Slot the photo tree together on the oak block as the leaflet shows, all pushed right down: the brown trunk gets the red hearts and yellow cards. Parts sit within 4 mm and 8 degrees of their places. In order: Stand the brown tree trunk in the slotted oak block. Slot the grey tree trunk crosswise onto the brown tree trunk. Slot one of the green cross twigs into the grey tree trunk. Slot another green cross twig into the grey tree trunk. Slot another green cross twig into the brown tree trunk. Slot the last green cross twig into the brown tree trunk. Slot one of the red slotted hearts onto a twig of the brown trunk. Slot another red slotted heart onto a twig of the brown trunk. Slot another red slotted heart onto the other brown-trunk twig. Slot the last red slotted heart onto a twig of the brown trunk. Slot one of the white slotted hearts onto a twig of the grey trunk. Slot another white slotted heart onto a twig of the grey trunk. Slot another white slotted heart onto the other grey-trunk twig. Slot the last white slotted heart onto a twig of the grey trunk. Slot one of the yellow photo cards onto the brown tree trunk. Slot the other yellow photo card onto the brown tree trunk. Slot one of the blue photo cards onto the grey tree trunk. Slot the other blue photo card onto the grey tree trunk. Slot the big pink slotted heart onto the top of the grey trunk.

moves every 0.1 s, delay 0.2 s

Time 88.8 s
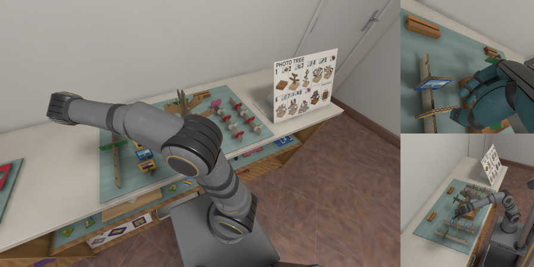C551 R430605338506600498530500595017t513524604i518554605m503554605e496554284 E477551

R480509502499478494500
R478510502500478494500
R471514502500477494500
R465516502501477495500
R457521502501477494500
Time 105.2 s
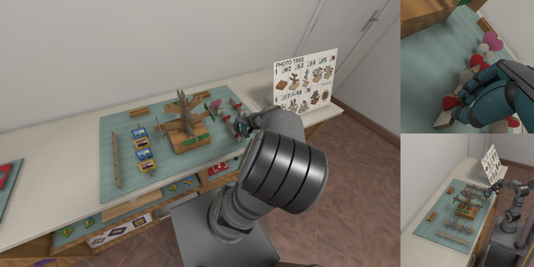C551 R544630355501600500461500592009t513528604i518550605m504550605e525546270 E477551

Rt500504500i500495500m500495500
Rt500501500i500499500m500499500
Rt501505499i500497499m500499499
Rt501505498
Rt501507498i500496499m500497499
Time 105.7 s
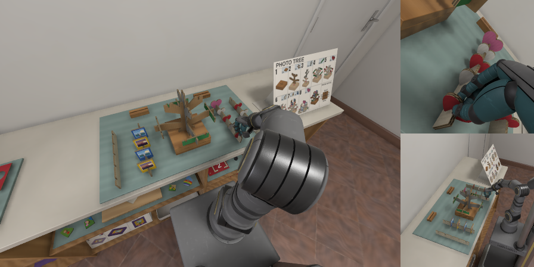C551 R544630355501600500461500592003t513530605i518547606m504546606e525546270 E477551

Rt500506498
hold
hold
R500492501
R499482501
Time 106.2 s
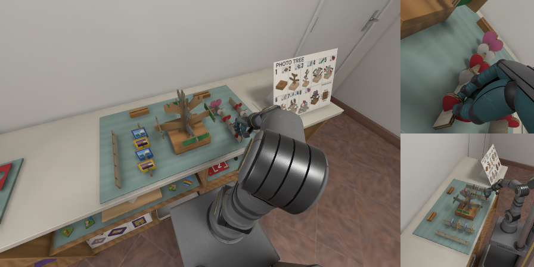C551 R544630355501600500461500592002t513531604i518546606m504545606e525546270 E477551

R497470503
R494463505
R484459513e492501493
R473458522
R464458530
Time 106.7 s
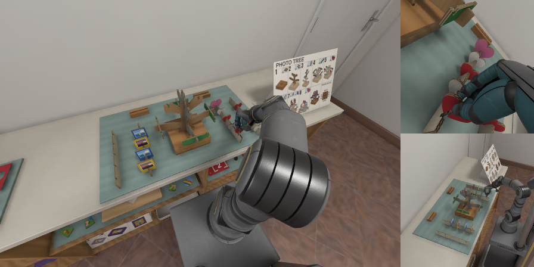C551 R542618356501600500461500592002t513531604i518546606m504546606e523547266 E477551

R459457534
R456457536
R455457536
R455458536
R455458535
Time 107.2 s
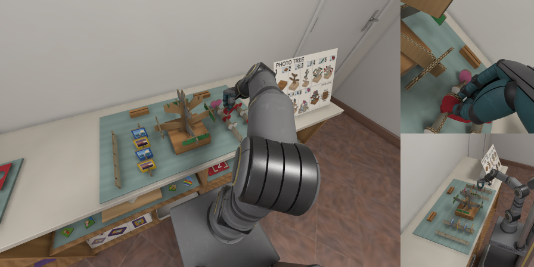C551 R525599370501600500461501592002t513531604i518546606m504546606e523546271 E477551

R454458533
R452457529
R449457519
R446458509
R444461494
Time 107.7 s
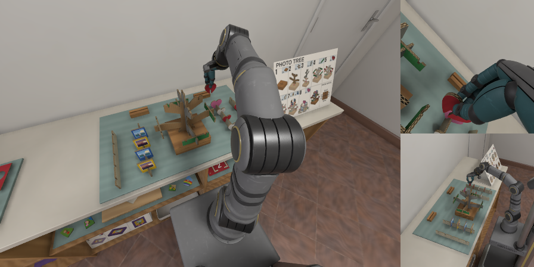C551 R505581383501600500461501592002t513531604i518546606m504546606e524547283 E477551

R444464482
R446469470
R449473462
R451478455
R453483452
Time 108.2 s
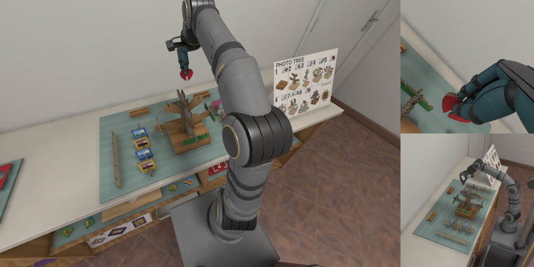C551 R482566375501600500461500592002t513531604i518546606m504546606e521547284 E477551

R456494449500500500500
R461508448
R470527452
R480544457
R490556464
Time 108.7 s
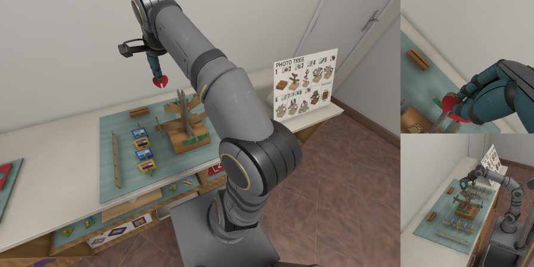C551 R464566354501600501461500592002t513531604i518546606m504546606e520546272 E477551

R496561469e504505460
R500560476
R501555481
R501544489
R500532494
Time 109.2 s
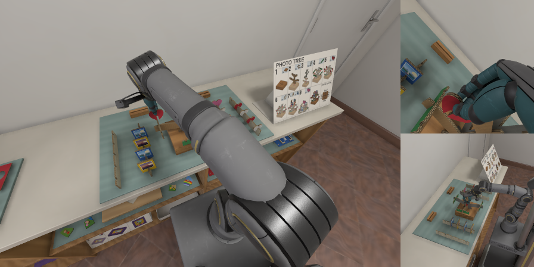C551 R461590341501600501461500592002t513531604i518546606m504546606e522548257 E477551

R500518499i499496498m500496498
hold
hold
R501500501
hold
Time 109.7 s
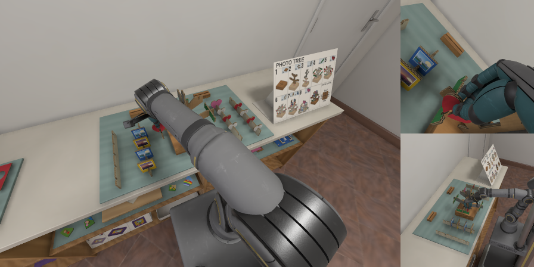C551 R461599339501600501461500592002t513531604i518546605m503545606e522549255 E477551

R501500501500499500500
R501502502501495500500
R501504502502490500500
R501506502502491500500
R501507501
R501507501
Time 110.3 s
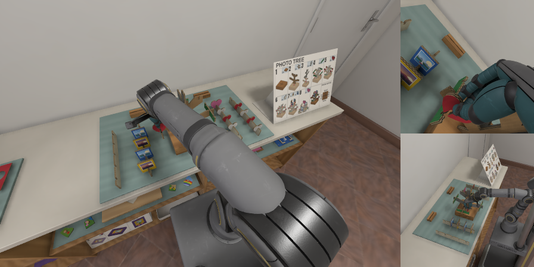C551 R461600340501600502453498588002t513531604i518546605m503545606e524549255 E477551

R501507501
R500507501
R500507501
R500507501
R501507501
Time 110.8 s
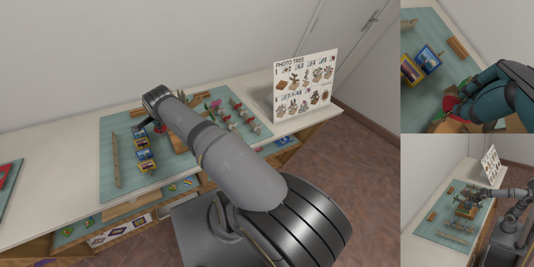C551 R461603340501600503452498588002t513531604i518546605m503545606e524549255 E477551

R501507501
R500507501
R500507501
R500507501
R501505501
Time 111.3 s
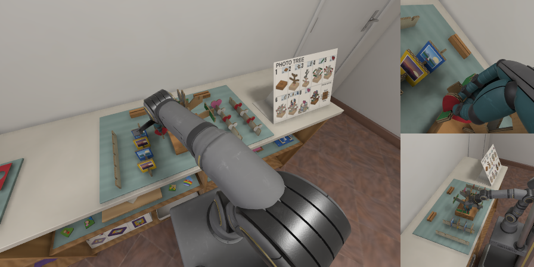C551 R461606340501600503452498588002t513531604i518546605m503545606e523548256 E477551

hold
R500501501
hold
hold
hold
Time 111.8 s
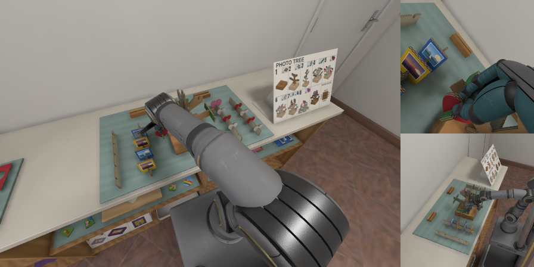C551 R461607340501600503452498588002t513531604i518546605m503545606e523548256 E477551

Rt500505499m500497499
Rt500502499i500498499m500499499
Rt500500499i500501500m500501500
Rt500499500
Rt500499500i500502500m500502500
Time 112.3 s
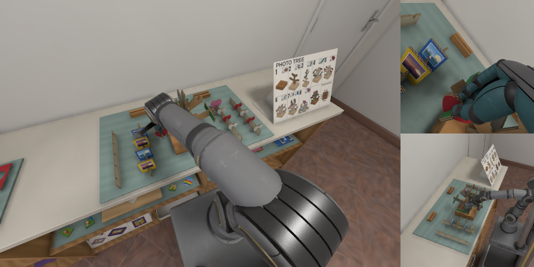C551 R461607340501600503452498588003t513530605i518546605m503545606e523548256 E477551

Rt500498500i500502500m500502500
Rt500497500i500504500m500504500
Rt500495500i500506500m500508500
Rt500497500
hold
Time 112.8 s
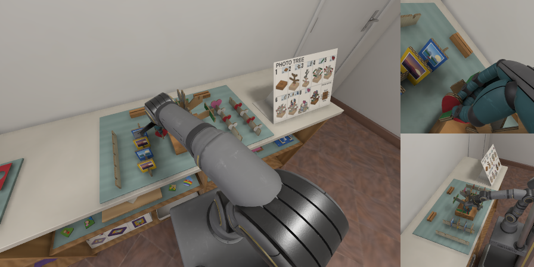C551 R461607340501600503452498588009t512527604i518550605m503549606e523548256 E477551

Rm500501500
hold
hold
R501491501
R501482501
R504466501
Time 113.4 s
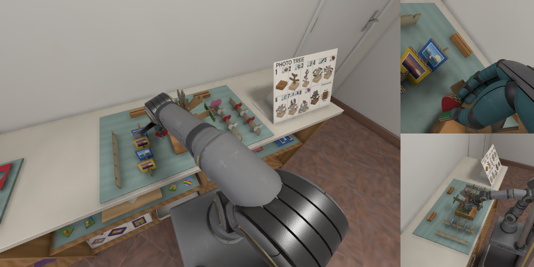C551 R461607340501600503452498588016t512525604i518554605m503554605e523548256 E477551

R509456501
R519446502
R529443503499501500500
R537444508
R541448513499502500500
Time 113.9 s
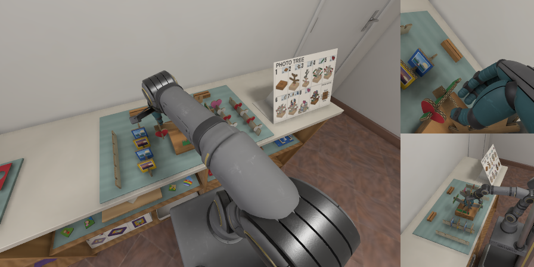C551 R466589340501600503453498588016t512525604i518554605m503554605e525549253 E477551

R543458525
R545470537499503500500
R544486548
R542498554499503500500
R541511554
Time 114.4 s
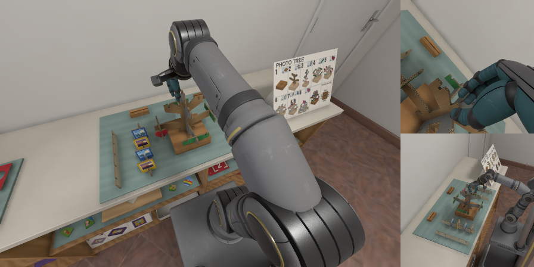C551 R484572351500600501455499589016t512525604i518554605m503554605e526548259 E477551

R542520551500502500500
R544530544500502500500
R545537537
R544545528500502500500
R543550521
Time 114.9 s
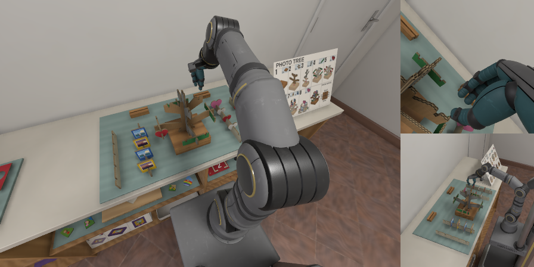C551 R502581371500600500458500591016t512525604i518554605m503554605e525546272 E477551

R542552516
R542553514500501499500
R542553513
R541554513500501500500
R537552512500501500500
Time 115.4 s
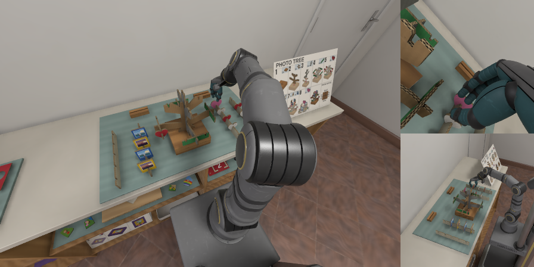C551 R521602378500600500459500591016t512525604i518554605m503554605e525547278 E477551

R531548510
R520539507
R510529504
R503517502
hold
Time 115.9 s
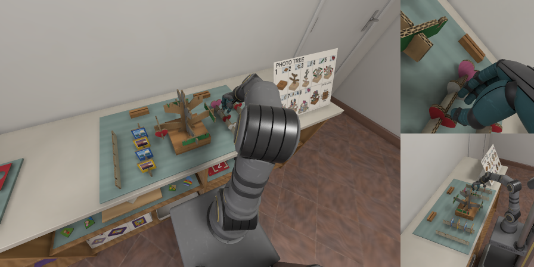C551 R532622382500600500460500592016t512525604i518554605m503554605e526548288 E477551

hold
hold
R500505498
R500511497
R500516497
R500516499
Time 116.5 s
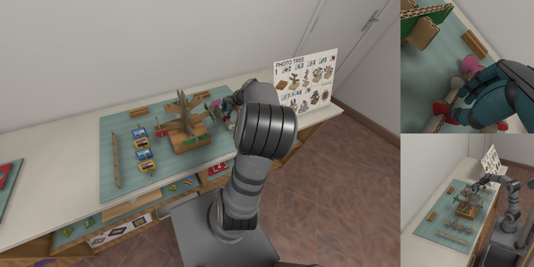C551 R533625381500600500460500592016t512525604i518554605m503554605e526549289 E477551

R500512500
hold
hold
Rt500503500i500498500m500497500
Rt500505500i500496500m500495500
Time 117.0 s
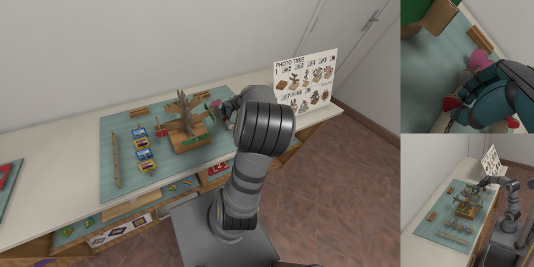C551 R533629381500600500460500592016t512525604i518554605m503554605e526549290 E477551

Ri500496500m500494500
Rt500504500i500495500m500494500
Rt500504500i500495500m500494500
Rt500504500i500495500m500494500
Rt500501500i500495500m500499499
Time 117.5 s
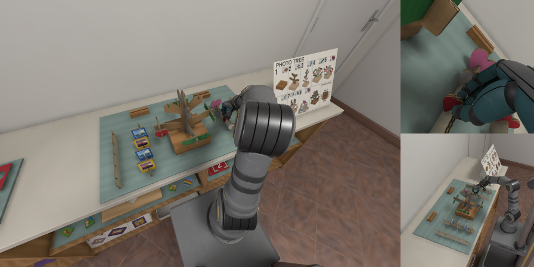C551 R533629381500600500460500592004t513530605i518548605m503546606e526549290 E477551

Rt500503499i500498499m500498499
Rt501505498i500498498m500498498
Rt501506498i500499499
Rt501507498i500497499m500496499
hold
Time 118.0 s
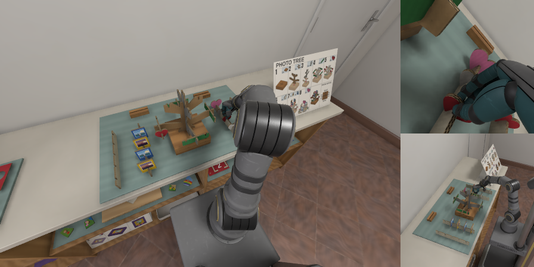C551 R533629381500600500460500592003t513531604i518547605m503545605e526549290 E477551

hold
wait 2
R500498501
R500491501
R499483501
R498473501
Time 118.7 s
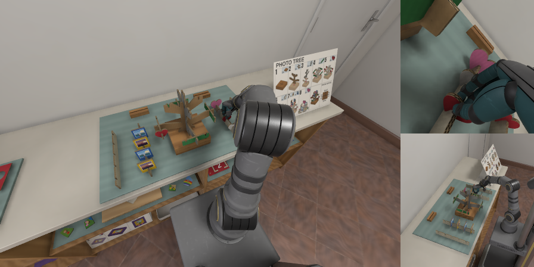C551 R533629381500600500460500592002t513531604i518547605m503545606e526549290 E477551

R495466502
R486460504
R475458507
R464457510
R457457511
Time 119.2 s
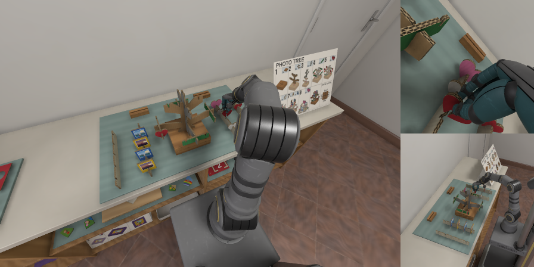C551 R530616382500600500460500592002t513531604i518547605m503545606e525548286 E477551

R452457512t499506498m501497498
R450457511
R448460510
R446464507
R443469504
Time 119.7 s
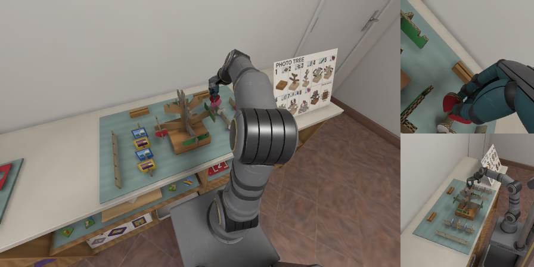C551 R511598387501600500460500592002t513531604i518547605m503545606e523548286 E477551

R440473501
R438478497
R437482493
R438488486
R440494478
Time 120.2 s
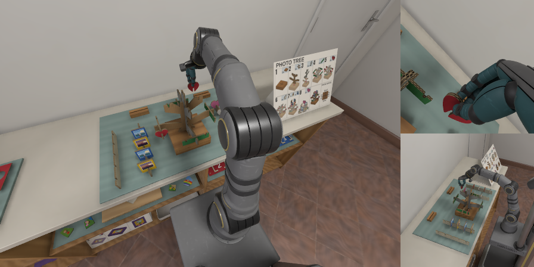C551 R486586387501600500460500592002t513531604i518547605m504545606e518549290 E477551

R446502467
R454509458
R462515451500499500500
R469519448
R475523453
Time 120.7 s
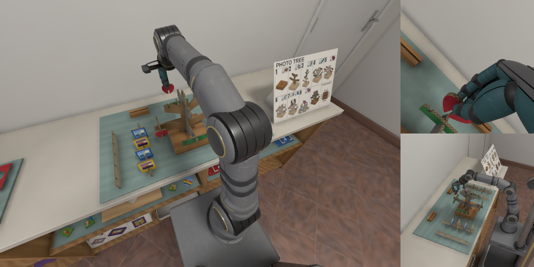C551 R462585375501600500460500592002t513531604i518547605m504545606e516548285 E477551

R481525461
R489525475
R495522487
R499514496t501506499i499496499
R500507500
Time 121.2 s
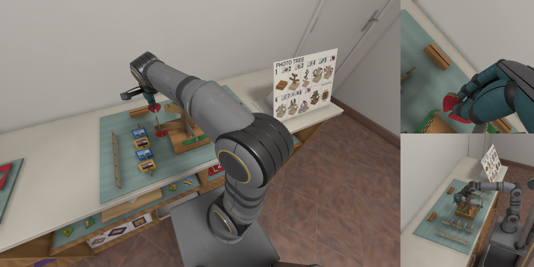C551 R453595358501600500459500591002t513531604i518547605m504545606e519547278 E477551

hold
hold
hold
hold
R501501501499497500500
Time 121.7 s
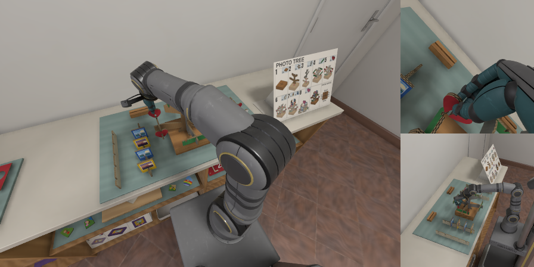C551 R453598358501600500459500591002t513531605i517547606m504545606e519547278 E477551

R501502502498494501500
R502502502497491502500
R501503502497491502500
R501504501
R501506501499497501500
R501506501
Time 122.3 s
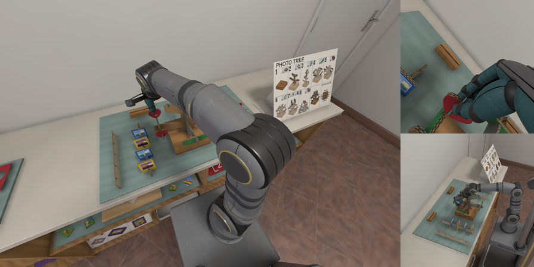C551 R453599358499600497450502587002t513531605i517547606m504545606e519547278 E477551

R501507501
R500507501
R500507501
R500507500
R500507500t499506498
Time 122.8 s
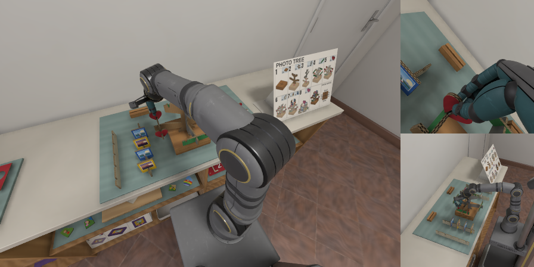C551 R453602358499600497449502586002t513531605i517547606m504545606e519547278 E477551

R501507500
R501507501
R501507501
R500507501m500498500
R500507501
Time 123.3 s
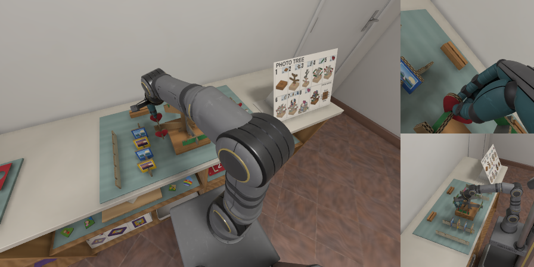C551 R453605358499600497449502586002t513531605i517546606m504545606e519547279 E477551

hold
hold
hold
Rt500505498i500497499m500497498
Rt500502499i500499499m500499499
